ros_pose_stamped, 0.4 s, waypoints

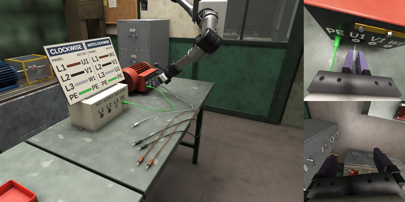R 541 -304 1428, 0 0 -100, 0 100 0, 94. L 357 348 938, 69 -24 -68, -34 -94 0, 13. Camera 238 1609 1374, 11 -90 -41, -99 -12 0
right_pose: {position: {x: 0.5415, y: -0.3041, z: 1.4279}, orientation: {x: 0.000, y: 1.000, z: 0.000, w: 0.000}}
right_gripper: {position: 0.0940}
left_pose: {position: {x: 0.3571, y: 0.3482, z: 0.9376}, orientation: {x: 0.904, y: -0.158, z: 0.392, w: 0.066}}
left_gripper: {position: 0.0127}

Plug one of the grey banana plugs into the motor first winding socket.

right_pose: {position: {x: 0.5413, y: -0.3042, z: 1.4280}, orientation: {x: 0.003, y: 1.000, z: 0.000, w: 0.000}}
left_pose: {position: {x: 0.3747, y: 0.3424, z: 0.9372}, orientation: {x: 0.903, y: -0.152, z: 0.397, w: 0.067}}
left_gripper: {position: 0.0000}
